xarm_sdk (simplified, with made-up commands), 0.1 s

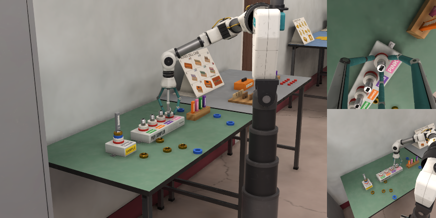R 462 -471 68, 0 0 -100, -90 44 0, 46, tips 0 -30 199, 25 15 199, -25 15 200. Base. Camera 182 1844 795, 13 -95 -29, -99 -13 -2
arm.set_servo_cartesian([462.2, -470.7, 68.1, 179.9, 0.1, -116.1])
arm.set_gripper_position(225)
arm.move_thumb(0.0, -29.9, 198.8)
arm.move_index(25.4, 14.9, 199.3)
arm.move_middle(-25.3, 14.8, 199.6)
base.move(0.0, 0.0, 0.0)

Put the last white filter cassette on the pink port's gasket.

arm.set_servo_cartesian([462.7, -470.9, 72.0, 179.9, 0.1, -116.1])
arm.set_gripper_position(286)
arm.move_thumb(0.0, -36.0, 198.8)
arm.move_index(31.5, 17.9, 199.3)
arm.move_middle(-31.9, 18.6, 199.5)
base.move(0.1, 0.0, 0.0)
